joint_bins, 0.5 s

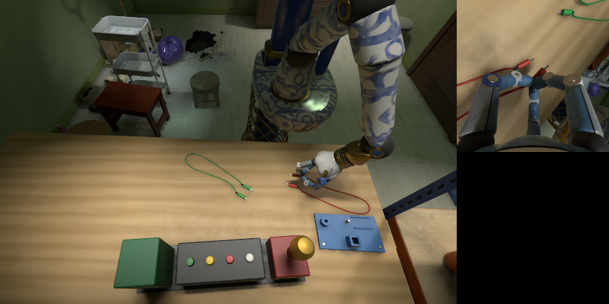R joints 1 38 23 117 128 -58 40, 427 -6 857, -8 -52 -85, -93 -27 25, 1, tips 0 -9 133, 5 4 129, -8 7 133. Torso joints 530. Base. Camera 758 -252 1516, -55 0 -84, 0 100 -1

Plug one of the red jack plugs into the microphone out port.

136 109 128 148 85 154 92 0 128 130 127 126 127 126 131 127 126 128 128 128 128
